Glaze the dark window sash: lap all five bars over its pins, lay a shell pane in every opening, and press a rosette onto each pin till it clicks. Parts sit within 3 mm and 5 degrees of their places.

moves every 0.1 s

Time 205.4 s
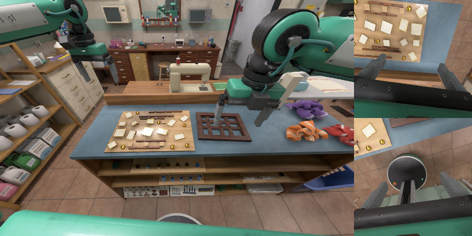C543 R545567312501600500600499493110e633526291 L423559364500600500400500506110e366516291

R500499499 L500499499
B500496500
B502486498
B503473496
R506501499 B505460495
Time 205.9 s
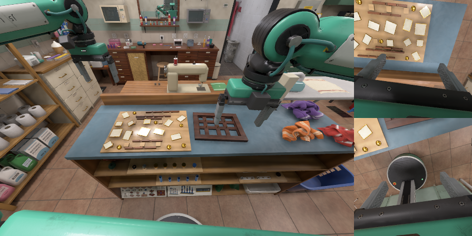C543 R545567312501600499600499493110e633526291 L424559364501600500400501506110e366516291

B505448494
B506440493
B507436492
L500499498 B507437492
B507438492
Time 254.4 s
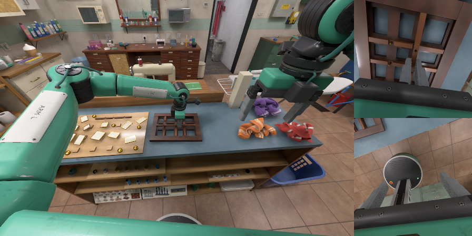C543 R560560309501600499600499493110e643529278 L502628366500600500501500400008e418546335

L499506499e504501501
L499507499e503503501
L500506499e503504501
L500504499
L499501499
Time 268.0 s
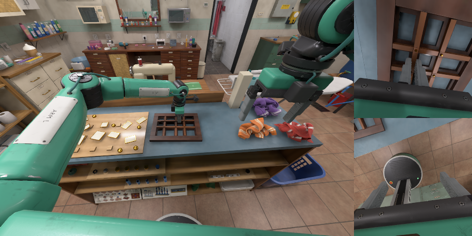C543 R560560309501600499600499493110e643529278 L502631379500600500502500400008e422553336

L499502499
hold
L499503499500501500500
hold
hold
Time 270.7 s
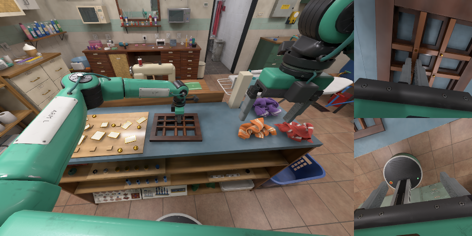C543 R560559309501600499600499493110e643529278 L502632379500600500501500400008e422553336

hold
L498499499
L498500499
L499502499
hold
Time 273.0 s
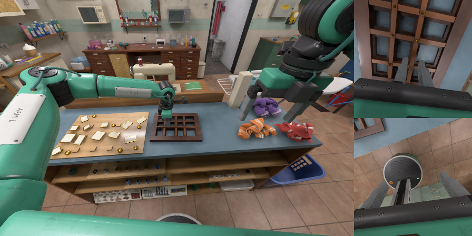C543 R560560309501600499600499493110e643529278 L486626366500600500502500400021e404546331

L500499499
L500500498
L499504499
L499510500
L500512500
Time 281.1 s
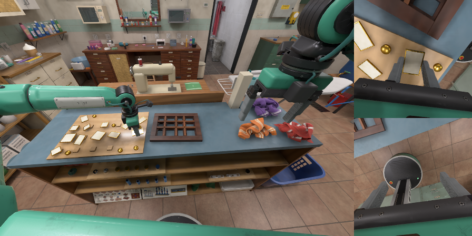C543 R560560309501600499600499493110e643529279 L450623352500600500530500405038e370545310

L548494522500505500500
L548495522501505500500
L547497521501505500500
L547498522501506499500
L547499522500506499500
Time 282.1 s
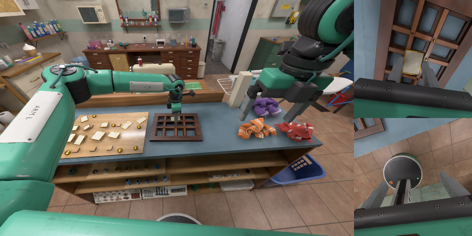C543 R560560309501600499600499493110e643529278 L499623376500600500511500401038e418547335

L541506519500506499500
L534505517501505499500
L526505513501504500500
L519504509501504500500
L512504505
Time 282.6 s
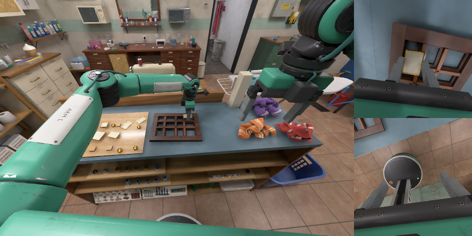C543 R559560309501600499600499493110e643529278 L516626384500600500503500400038e438552337

L507503503
hold
L500500500
hold
L499499499500501500500
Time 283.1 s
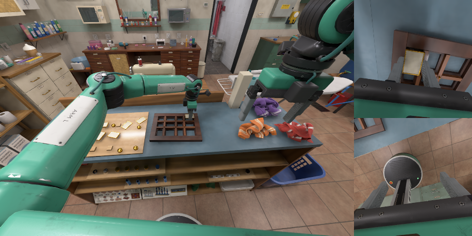C543 R559560309501600499600499493110e643529278 L518627385500600500502500400038e440553337

hold
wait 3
L498499499
L497499499
hold
hold
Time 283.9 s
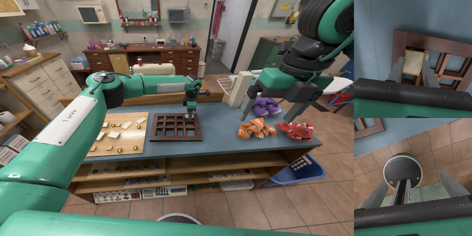C543 R559560309501600499600499493110e643529278 L518627385500600500501500400038e440553337

hold
L499502498
L498505498
L498506499
L499506499
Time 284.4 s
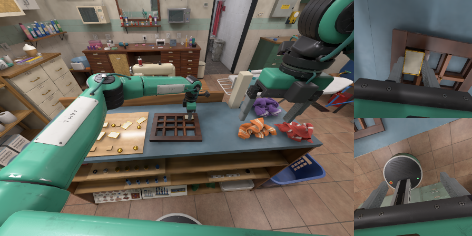C543 R559560309501600499600499493110e643529278 L518629385500600500501500400038e440554337

L499505499
L499503499
L499501499
hold
hold
hold
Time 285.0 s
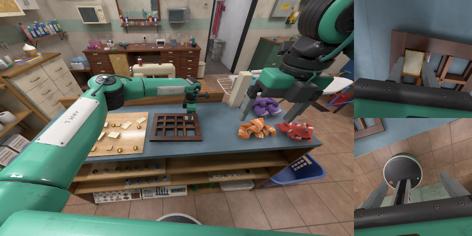C543 R559560309501600499600499493110e643529278 L518630385500600500501500400038e440555337

L499499499500500500510
L499499499500500500507
hold
hold
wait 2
L498487499
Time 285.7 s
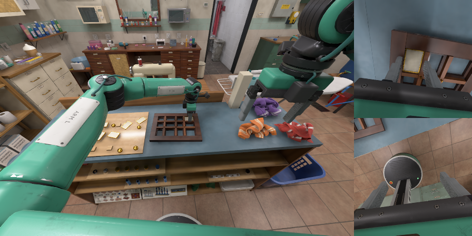C543 R559560309501600499600499493110e643529278 L518631385500600500501500400045e440555337

L497476499
L492477497
L485487494500501500504
L474492491
L464492488500502500500
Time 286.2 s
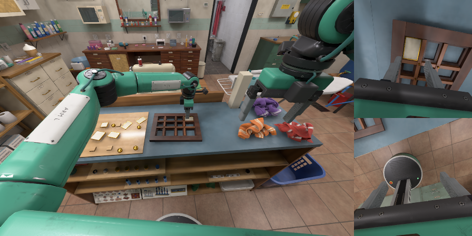C543 R559560309500600499600499493110e643529278 L512623383500600500500500400049e433550337

L454492485500503499500e453489494
L447493483500503500500
L444493482500503500500
L445494481500504500500
L444496482500504500500
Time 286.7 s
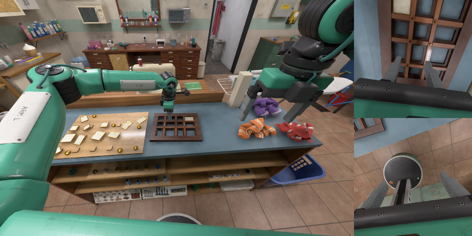C543 R560560309500600499600499493110e643529278 L486619375500600501494501400049e405545331

L444497482499503500500
L444498482499503501500
L445498482500503501500e454499474
L445499482500503500500e457498472
L445500481500503500500
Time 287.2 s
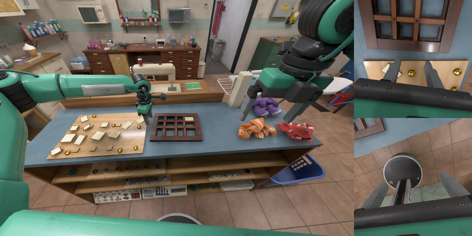C543 R560560309501600499600499493110e643529278 L458619366500600501489501401049e380544318

L444501481499503500500
L445502482500504501500
L445503483500504501500
L446504482500503501500
L451504484500503500500e472505464
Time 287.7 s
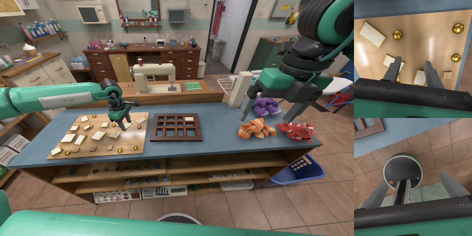C543 R560560309501600499600499493110e643529278 L429620357500600501482501402049e358549298

L460504486499503500500
L469504489499503500500
L476504491500502501500
L484504494
L491503496
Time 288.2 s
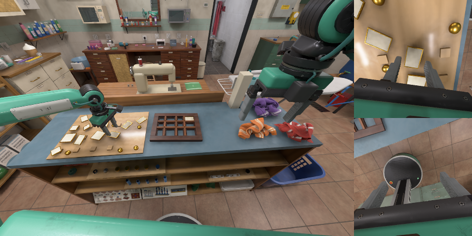C543 R560559309501600499600499493110e643529279 L414622352500600500478500402049e350551285

L497501498
hold
hold
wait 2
L502499499
hold
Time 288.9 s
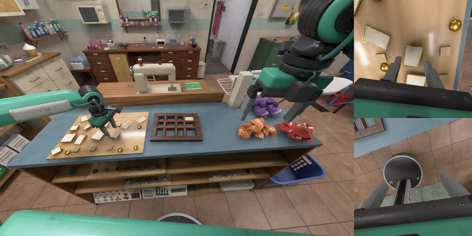C543 R560559309501600499600499493110e643529279 L413623351500600500478500402049e350551285

L501499499500501500500
hold
hold
L500507500
L501515501
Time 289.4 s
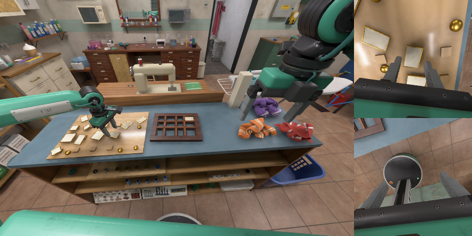C543 R560559309501600499600499493110e643529279 L413625352500600500478500403049e350551285

L501517500
L500514499
L500508499
hold
hold
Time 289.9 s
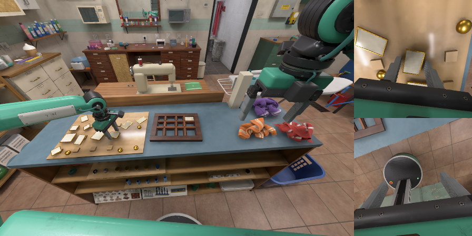C543 R560559309501600499600499493110e643529279 L413631352500600500478500403049e350553286

L501499499500501500496
hold
hold
L500499499500500500496
hold
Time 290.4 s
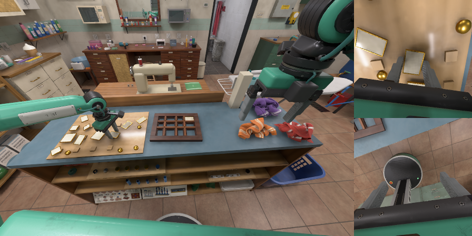C543 R560559309501600499600499493110e643529279 L413631352500600500477500403041e350553286

L500499499500499500496
hold
L500499499500500500496
hold
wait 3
L500487499
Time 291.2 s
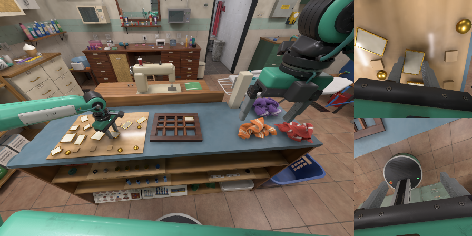C543 R560559309501600499600499493110e643529279 L413631352500600500477500403038e350553286

L501476499
L507478500
L515487502500499500500e507491511
L526492504500498500500
L536493506500498500500
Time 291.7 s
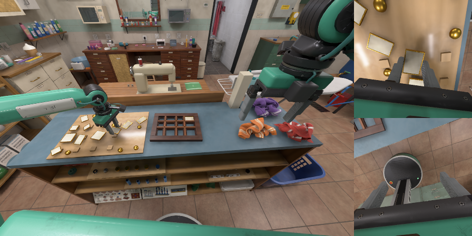C543 R560559309501600499600499493110e643529279 L419622353500600500479500402038e353550290

L546493508500498500500
L552494510500497500500
L555495510500497500500e535491540
L555496510501497499500e538490538
L555496509501497499500
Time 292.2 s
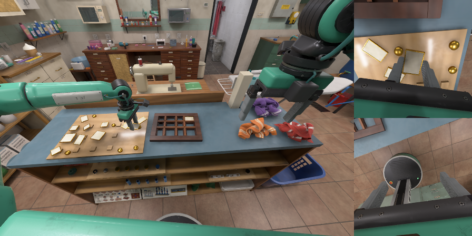C543 R560559309501600499600499493110e643529278 L445620358500600500483500401038e368545308

L555498509500496499500
L555499510500496500500
L555500510501497500500
L555501510501497499500
L554502509500497499500e549501525
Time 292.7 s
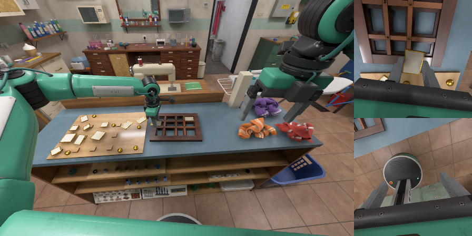C543 R560559309501600499600499493110e643529278 L473620364500600500490500401038e391545325

L554502509500497500500
L555503510500497500500
L555505510500496499500
L553506510501496499500
L547506508501497500500
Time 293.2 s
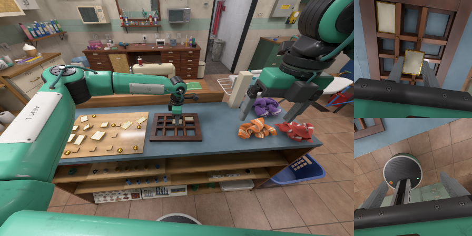C543 R560559309501600499600499493110e643529278 L502623369500600499496499400038e418547335

L539506507501497500500
L531506505500497499500
L523505504500498499500
L514504502
L507503501501499500500
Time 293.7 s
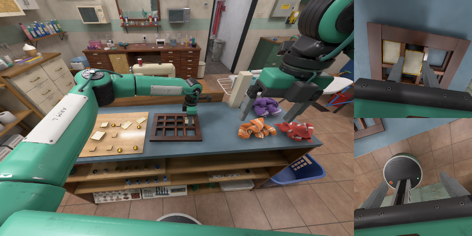C543 R559559309501600499600499493110e643529278 L517626372500600499500499400038e433551337

L503502500
hold
hold
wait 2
L498499499
L497499499
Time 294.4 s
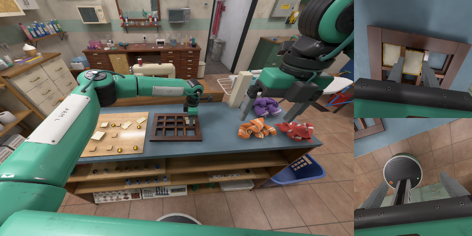C543 R559559309501600499600499493110e643529278 L518627373500600500501500400038e435551337

hold
hold
hold
L499502499
L498504498
L498506498
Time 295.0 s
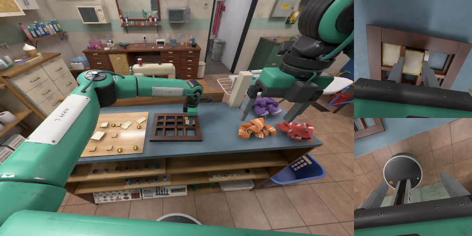C543 R559559309501600499600499493110e643529278 L518628373500600500501500400038e434552337

L498506499
L499505499
L500503499
hold
L499500500
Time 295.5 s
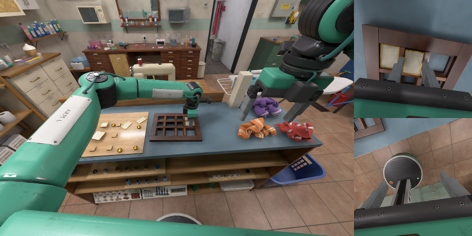C543 R559559309501600499600499493110e643529278 L518630373500600500501500400038e434553337

hold
hold
L499499499500500500510
L499499498500500500507
hold
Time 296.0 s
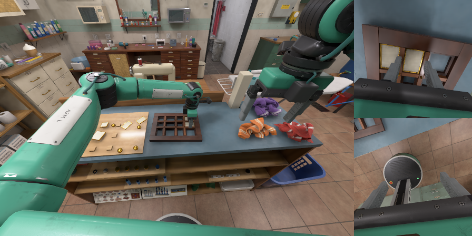C543 R559559309501600499600499493110e643529278 L518631373500600500501500400045e434553337

L499499499
hold
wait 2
L499486499e501490499
L498476499e500486499
L492477499
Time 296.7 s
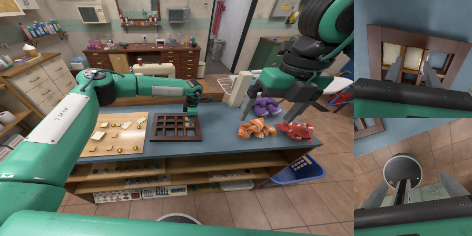C543 R559560309501600499600499493110e643529278 L518626373500600500501500400045e434550337

L484488498500500500504
L474493499
L465494499500499500500
L455493499
L448493498500499500500
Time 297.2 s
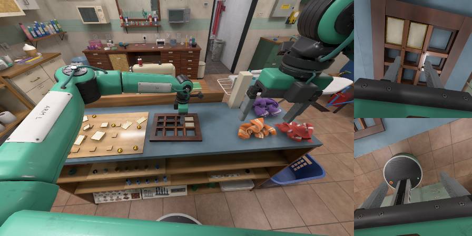C543 R559560309500600499600499493110e643529278 L503622372500600500502500400049e420547335

L445494498500499500500
L445495498500499500500e455495486
L446495498500499500500
L446496498500499500500
L445497498
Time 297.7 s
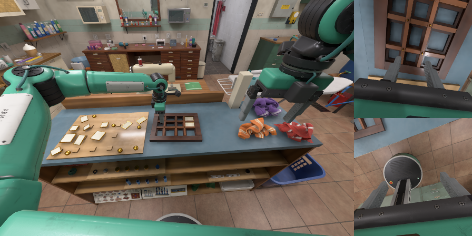C543 R560560309500600499600499493110e643529278 L475619372500600501504501400049e395545327

L445498499500499500500
L446498499e465500479
L446498498500499501500
L446498498500499501500
L446500498500498500500
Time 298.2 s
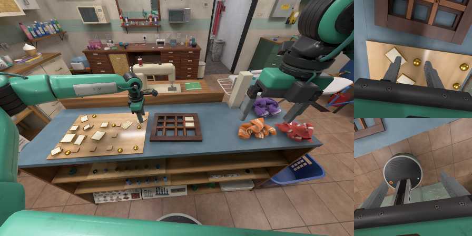C543 R560559309501600499600499493110e643529278 L447619371500600501505501400049e375545314

L446501498
L446501498e473503474
L446502498499499501500
L446502499
L446503499500499500500
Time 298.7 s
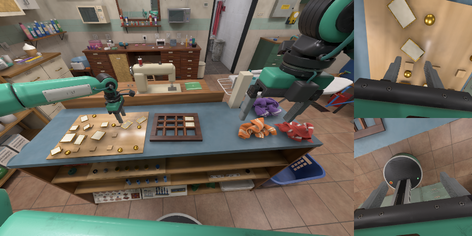C543 R560559309501600499600499493110e643529278 L419619371500600500507500400049e360548300

L447503499501499500500
L453503498
L460503498500499501500e489502484
L469504499
L477503499500499500500
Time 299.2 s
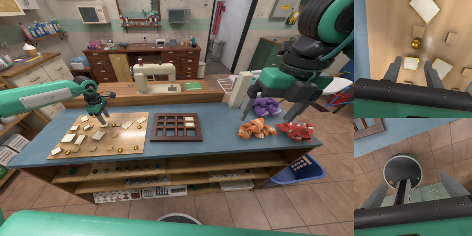C543 R560559309501600499600499493110e644529279 L396622371500600500508500400049e352551290

L485504499500499500500
L492502499
hold
L499499499
hold
hold
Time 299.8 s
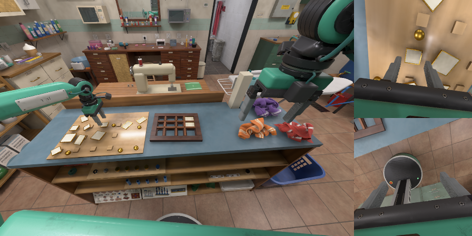C543 R560559309501600499600499493110e643529278 L391624370500600500509500400049e351552288

hold
hold
L502499499
L503499499
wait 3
L500507499500499500500
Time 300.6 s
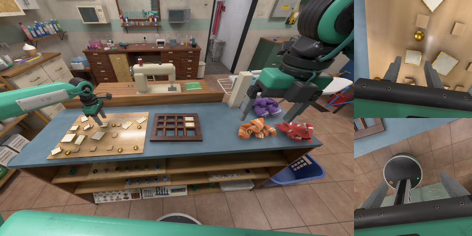C543 R560559309501600499600499493110e643529279 L392624370500600500509500400049e351552288

L500514499
L500516499
L500512499
L501507499
L501503498
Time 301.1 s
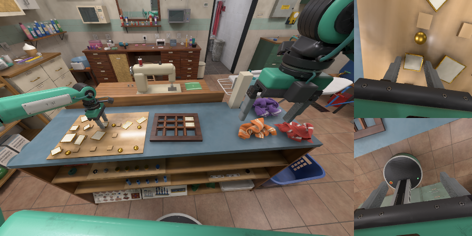C543 R560559309501600499600499493110e643529278 L392630370500600500510500401049e352554289

L501500499
hold
L500499499500500500496
hold
hold
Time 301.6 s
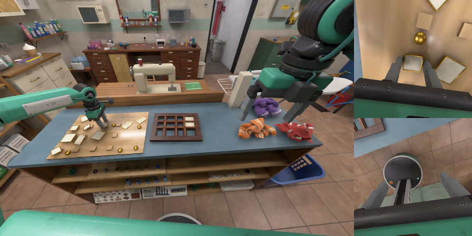C543 R560559309501600499600499493110e643529278 L392631370500600500510500401045e352554289

L501498499500500500496
hold
L501498499500500500496
hold
L500499499500500500496
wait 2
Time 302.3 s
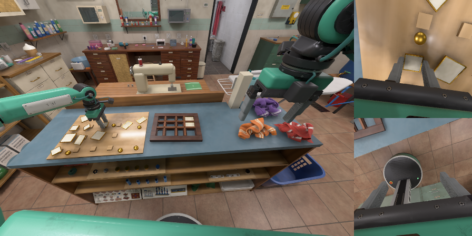C543 R560559309501600499600499493110e643529278 L392631370500600500510500401038e352554289

hold
hold
L501487499
L502476499
L508477500
L515487501e507492510
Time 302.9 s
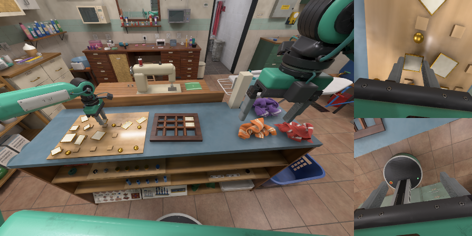C543 R560559309501600499600499493110e643529279 L394624371501600500510500401038e352553289

L527492503
L537493504500501500500
L548493505
L555494506501502500500
L559495507e528491533
